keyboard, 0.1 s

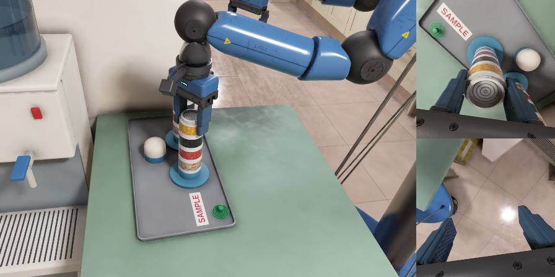R 136 432 1058, -9 100 -2, -82 -6 57, 94. L -9 461 616, 0 100 1, -76 -1 65, 54. Base. Camera 625, 4 63 77, 100 -6 0

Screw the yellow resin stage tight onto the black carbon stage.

L> r4 x10
